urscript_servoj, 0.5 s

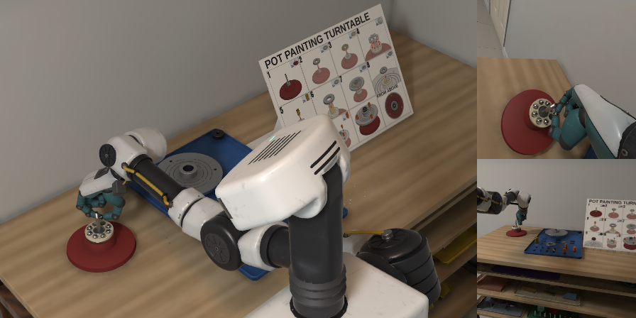R joints 70 -4 36 18 -67 -34, 738 -128 801, -1 0 -100, 82 57 -1, 1, tips 18 34 106, 18 56 108, 7 44 65, -10 42 58, -21 41 53. Torso joints 245. Base. Camera -365 501 1930, 58 -54 -62, -68 -73 0
servoj([1.2131, -0.0689, 0.6323, 0.3148, -1.1772, -0.5969])
rq_move(253)
set_thumb([0.018, 0.034, 0.106])
set_index([0.018, 0.056, 0.108])
set_middle([0.007, 0.044, 0.065])
set_ring([-0.010, 0.042, 0.058])
set_little([-0.021, 0.041, 0.053])
set_torso([0.245])
set_base([0.000, 0.000, 0.0000])

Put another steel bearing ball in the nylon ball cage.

servoj([1.2166, -0.0693, 0.5869, 0.3208, -1.1350, -0.6119])
rq_move(255)
set_thumb([0.018, 0.037, 0.105])
set_index([0.019, 0.053, 0.106])
set_middle([0.007, 0.044, 0.066])
set_little([-0.021, 0.040, 0.053])
